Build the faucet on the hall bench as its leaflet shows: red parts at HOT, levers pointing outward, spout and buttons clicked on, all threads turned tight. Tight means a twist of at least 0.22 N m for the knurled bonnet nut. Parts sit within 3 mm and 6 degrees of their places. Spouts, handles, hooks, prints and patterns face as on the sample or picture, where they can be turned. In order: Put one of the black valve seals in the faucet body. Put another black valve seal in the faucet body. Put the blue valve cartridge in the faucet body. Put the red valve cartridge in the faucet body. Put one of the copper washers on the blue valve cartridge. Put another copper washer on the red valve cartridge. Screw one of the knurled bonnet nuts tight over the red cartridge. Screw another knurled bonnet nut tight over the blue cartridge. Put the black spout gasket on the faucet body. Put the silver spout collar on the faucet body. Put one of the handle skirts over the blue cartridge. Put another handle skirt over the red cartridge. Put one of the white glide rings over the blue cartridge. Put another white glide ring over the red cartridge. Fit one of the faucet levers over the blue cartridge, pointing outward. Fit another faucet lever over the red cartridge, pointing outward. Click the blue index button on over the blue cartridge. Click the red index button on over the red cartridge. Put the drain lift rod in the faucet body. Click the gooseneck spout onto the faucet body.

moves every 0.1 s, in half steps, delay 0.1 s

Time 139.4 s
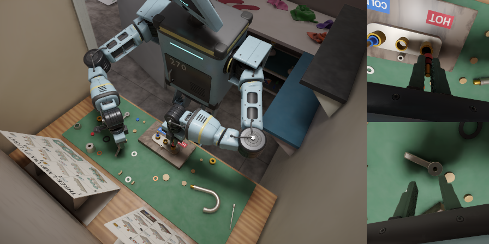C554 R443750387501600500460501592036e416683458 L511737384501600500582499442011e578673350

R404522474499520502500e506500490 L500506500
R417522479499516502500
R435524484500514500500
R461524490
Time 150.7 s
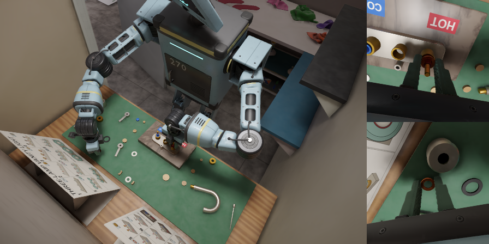C554 R417758380500600500477500597023e418684455 L511745385501600501582500442022e578677351

L499504502
hold
hold
L500504500500500500510
hold
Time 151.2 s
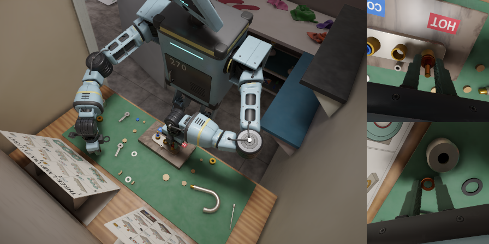C554 R418758380500600500477500597023e419684455 L511745385501600500582500442024e578677351

hold
hold
R502498501 L500496500
R514496504 L500484500
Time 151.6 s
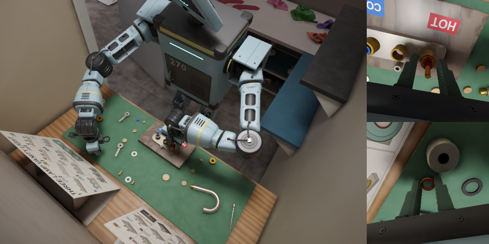C554 R417758380500600500477501597023e418684455 L511746385501600500582500442033e578677351

R528490508 L503468499
R553480514500498500500e489490510 L515442498e515462491
R575472520501496498500e487486511 L533426492500498500512
R591464523501496498500 L561444486500482500500
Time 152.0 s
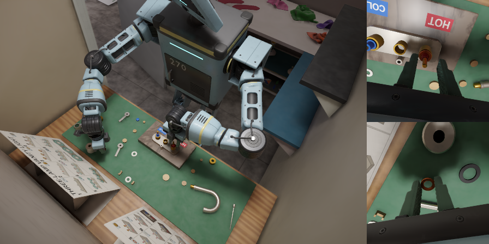C554 R428754383500600499476501597023e416682457 L514734384500600500582500443035e582670349

R596466526503496499500 L587482481501466498500
R598462525502496501500 L599518476501456498500
R598462525500496500500 L599542476500452500500
R598462525501496498500 L595556479500450500500
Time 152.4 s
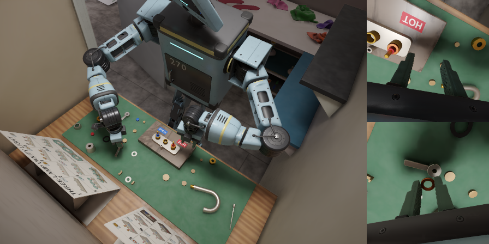C554 R446747388500600500473500596023e415681458 L531734381501600501594499465045e598669350

R598462525501496498500 L591556478500450500500
R598464525500496500500e517490473 L591556478500450500500e594498539
R598464525500496500500 L590556480500452500500
R598464525501496498500 L577552482500458500500
